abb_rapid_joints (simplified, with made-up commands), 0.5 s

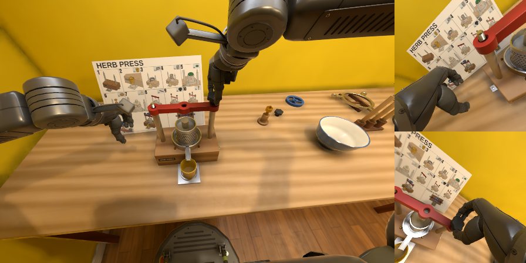R joints 140 33 -108 116 92 -76 84, 430 -85 262, 0 1 -100, 100 -3 0, 29, tips 13 24 124, 24 69 125, 6 67 124, -10 42 56, -21 41 51. L joints 101 60 -86 133 65 -84 73, 419 201 144, 0 0 -100, -100 0 0, 52, tips 15 -13 125, 24 -80 126, 7 -80 125, -10 -40 66, -22 -40 60. Torso joints 263. Base. Head -5 45. Camera 104 -7 489, 65 -6 -76, -8 -100 0
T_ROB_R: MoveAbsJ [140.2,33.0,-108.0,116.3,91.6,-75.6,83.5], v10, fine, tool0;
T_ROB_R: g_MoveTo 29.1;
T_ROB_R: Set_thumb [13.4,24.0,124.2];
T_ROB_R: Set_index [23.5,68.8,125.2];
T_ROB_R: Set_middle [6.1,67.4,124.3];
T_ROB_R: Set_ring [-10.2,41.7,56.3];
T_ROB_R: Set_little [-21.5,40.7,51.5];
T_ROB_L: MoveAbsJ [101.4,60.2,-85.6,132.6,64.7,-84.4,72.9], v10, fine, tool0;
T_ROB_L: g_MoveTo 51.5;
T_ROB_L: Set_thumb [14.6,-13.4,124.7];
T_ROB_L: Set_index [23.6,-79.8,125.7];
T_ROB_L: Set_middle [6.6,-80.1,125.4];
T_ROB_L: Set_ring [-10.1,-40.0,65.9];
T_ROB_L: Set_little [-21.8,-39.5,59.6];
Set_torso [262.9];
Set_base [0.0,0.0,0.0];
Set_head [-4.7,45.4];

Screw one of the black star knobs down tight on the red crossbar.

T_ROB_R: MoveAbsJ [142.9,11.5,-115.6,98.3,109.5,-100.3,131.7], v200, fine, tool0;
T_ROB_R: g_MoveTo 14.4;
T_ROB_R: Set_thumb [19.2,47.2,118.0];
T_ROB_R: Set_index [21.8,55.5,121.5];
T_ROB_R: Set_middle [5.9,60.0,121.2];
T_ROB_R: Set_ring [-10.3,43.7,55.3];
T_ROB_R: Set_little [-21.5,41.7,50.5];
T_ROB_L: MoveAbsJ [101.5,60.3,-85.6,132.5,64.8,-84.4,72.8], v10, fine, tool0;
T_ROB_L: Set_thumb [14.7,-13.5,124.7];
T_ROB_L: Set_index [23.6,-79.9,125.7];
T_ROB_L: Set_middle [6.6,-80.1,125.3];
T_ROB_L: Set_ring [-10.2,-39.9,65.9];
T_ROB_L: Set_little [-21.9,-39.7,59.1];
Set_torso [262.0];
Set_base [-0.1,-0.1,0.0];
Set_head [-4.8,45.4];
